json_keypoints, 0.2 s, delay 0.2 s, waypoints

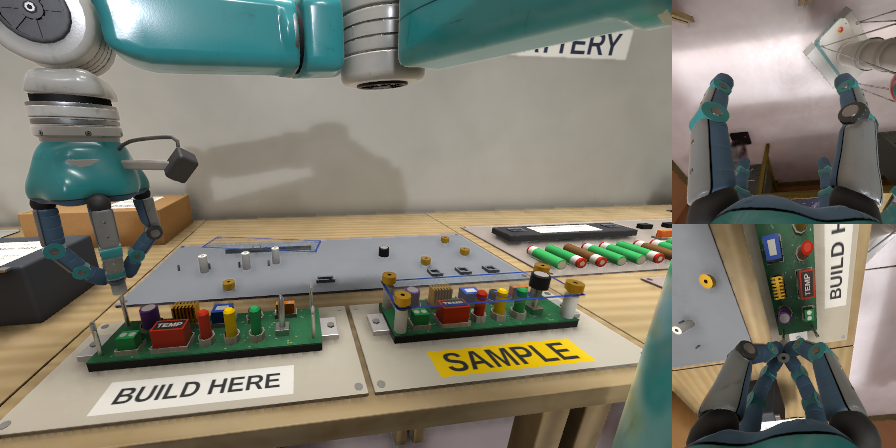R 484 -95 931, 1 1 -100, 6 100 1, 6, tips 0 -10 122, 10 0 122, 0 9 122, -9 0 123. L 311 399 1148, 0 0 -100, 0 -100 0, 126, tips 0 73 123, 73 0 123, 0 -73 123, -73 0 123. Base. Head -46 17. Camera 142 -67 1060, 67 -69 -29, -72 -70 0
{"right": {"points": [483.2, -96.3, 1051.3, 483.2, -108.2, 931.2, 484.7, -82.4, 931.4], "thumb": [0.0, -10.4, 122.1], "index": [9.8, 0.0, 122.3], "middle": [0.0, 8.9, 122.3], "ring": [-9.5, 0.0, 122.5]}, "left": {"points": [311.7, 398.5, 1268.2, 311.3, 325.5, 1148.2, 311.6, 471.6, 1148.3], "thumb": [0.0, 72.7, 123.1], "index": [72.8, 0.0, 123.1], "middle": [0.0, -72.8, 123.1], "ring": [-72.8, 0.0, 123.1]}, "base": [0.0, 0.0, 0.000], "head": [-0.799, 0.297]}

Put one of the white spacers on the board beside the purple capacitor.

{"right": {"points": [482.9, -96.2, 1041.3, 483.4, -105.3, 921.2, 484.5, -85.4, 921.4], "thumb": [0.0, 4.7, 112.7], "index": [-11.6, 0.0, 108.0], "middle": [0.0, -12.3, 107.3], "ring": [13.5, 0.0, 107.1]}, "left": {"points": [311.7, 398.4, 1268.5, 311.5, 325.4, 1148.5, 311.7, 471.5, 1148.6]}, "head": [-0.792, 0.296]}
